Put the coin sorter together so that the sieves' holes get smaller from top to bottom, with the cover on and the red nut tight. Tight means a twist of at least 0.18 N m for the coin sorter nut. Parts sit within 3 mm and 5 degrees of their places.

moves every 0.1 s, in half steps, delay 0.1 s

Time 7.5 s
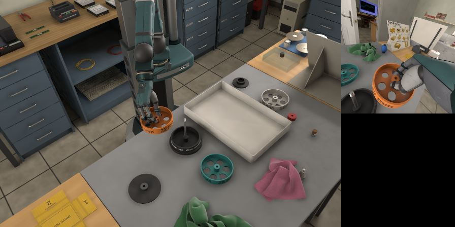C545 R475689435534591476455493411014t515531624i521561625m504558625e467628562

R518500505
R509500502500498500500
hold
hold
hold
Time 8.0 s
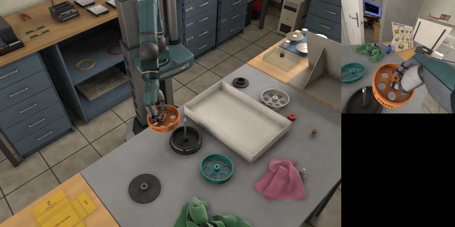C545 R480689436535591477458493410014t515531624i521561625m504558625e468627562

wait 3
R515500502500496500500
R535500506501492502500
R562500511501484504500
R579502514500480506500
R574504511499482504500
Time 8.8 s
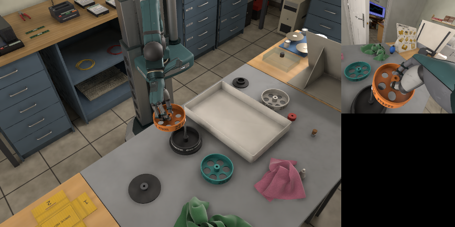C545 R487689438535592480464493407014t515531624i521561625m504558625e469627563

R555504509501486502500
R530508503
R513512500500498500500
R504512501
R501508502
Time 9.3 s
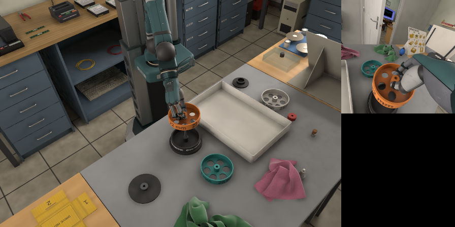C545 R499691439534592483474492404014t515531624i521561625m504558625e471628562

hold
R500502500
hold
hold
R500514500
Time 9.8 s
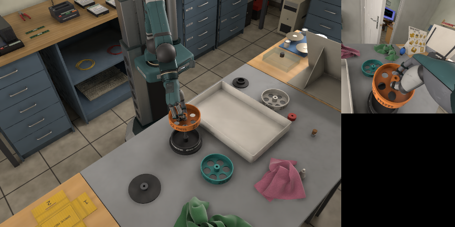C545 R499693440534592483474492404014t515531624i521561625m504558625e471628562

R500530500
R500546500i499491497
R500558500
R500566500
R500566500
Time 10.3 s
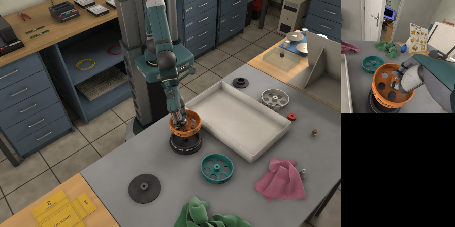C545 R499702440534592483474492404014t515531624i521561625m504558625e472629559

R500560500
R500552500
R500536500
R500518500
R498506501
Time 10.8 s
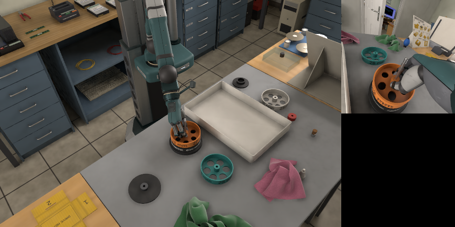C545 R499717440534592483474492404014t515531624i521561625m504558625e473631554

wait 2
R500500500t500509498i500493498m501497499
Rt500503499i500498499m500499499
Rt500499500i500501500m500501500
Rt500497500i500503500m500503500
Rt500495500i500505500m500505500
R500496500t500490500i500510500m500514500
R500486500t500493500i500508500m500511500
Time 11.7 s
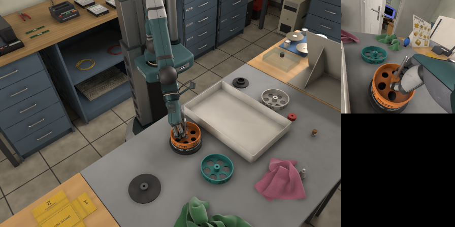C545 R499718440534592483474492404020t515528624i521564625m504561625e473631554

R500470500t500496500
R500444500i500501500
R500420500
R501408502
R502408501
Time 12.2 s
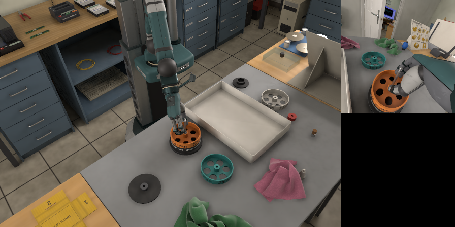C545 R499706440534592483474492404036t515521624i521572625m504572625e472629558

R512418505500498500500
R524434511501494502500
R547464523501488502500
R571490535498484501500
R588508542498480501500
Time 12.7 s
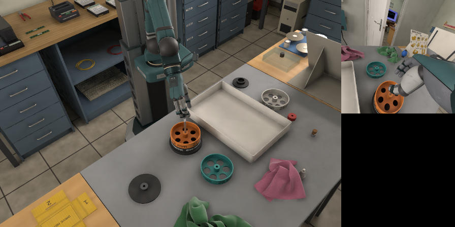C545 R505687443534593485479492403036t515521624i521572625m504572625e472627565

R594514547501478502500
R598514548500478500500
R598514548498478501500
R598516548498478501500
R599516550500478500500
